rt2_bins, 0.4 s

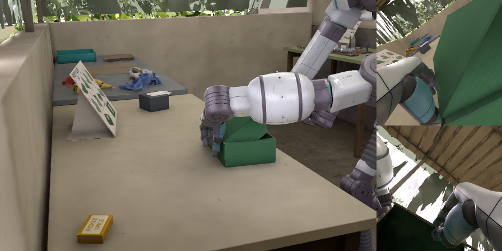R 598 18 959, 98 -14 -17, 17 -3 99, 2, tips 21 38 153, 28 59 153, 5 61 154. L 806 44 829, -4 -25 -97, 11 96 -26, 44, tips 21 -26 153, 28 -90 155, 6 -90 154. Base. Camera 1290 1265 1285, -30 -91 -28, -95 32 -3

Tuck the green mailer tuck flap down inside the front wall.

0 132 128 116 130 147 128 248 127 123 129 127 133 129 127 131 128 128 128 128 128 128 128 161 128 128 128 129 128 128 128 128 128 128 128 128
